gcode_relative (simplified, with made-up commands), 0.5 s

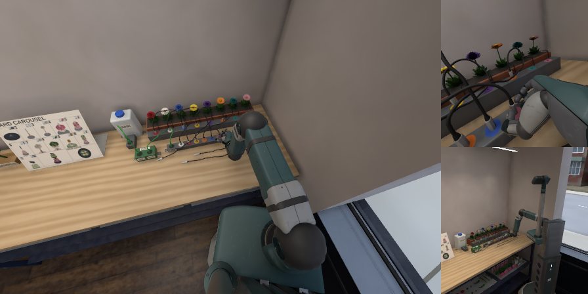R 633 306 46, 34 77 -53, 92 -39 1, 11, tips 18 28 106, 17 65 108, 6 43 70. Base. Head 10 57. Camera 9 185 893, 53 9 -84, 17 -99 0

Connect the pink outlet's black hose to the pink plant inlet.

G91 G1 X-41.5 Y-56.1 Z37.9 A-5.4 B-0.2 C-0.8 S23.5
M100 (thumb) -1.7 -9.8 2.7
M100 (index) -1.4 11.1 3.2
M100 (middle) 0.0 0.6 1.3
